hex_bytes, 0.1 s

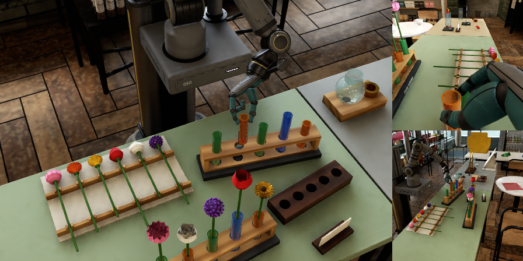R 123 917 836, 11 71 -69, -99 0 -16, 10, tips 13 24 104, 12 57 106, 5 38 55. Base. Camera 1102, 0 75 66, 100 0 0

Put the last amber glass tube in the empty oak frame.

7D78048168057F280BFFF800800800800800800800800800800800800
